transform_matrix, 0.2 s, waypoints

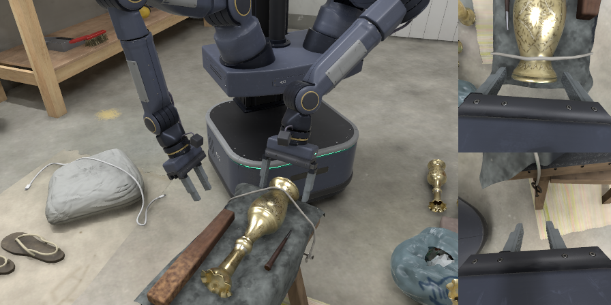R 314 -382 281, 36 29 -88, 62 -78 0, 41. L 460 -213 345, 21 -26 -94, -78 -62 0, 100. Camera 1092 -557 934, -79 26 -56, 34 94 -4
right matrix: 0.692 0.623 0.365 0.314 0.551 -0.782 0.291 -0.382 0.466 0.000 -0.885 0.281; gripper: 0.041
left matrix: 0.584 -0.784 0.209 0.460 -0.738 -0.621 -0.265 -0.213 0.337 0.000 -0.941 0.345; gripper: 0.100

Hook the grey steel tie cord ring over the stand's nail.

left matrix: 0.584 -0.784 0.209 0.456 -0.738 -0.621 -0.265 -0.207 0.337 0.000 -0.941 0.364
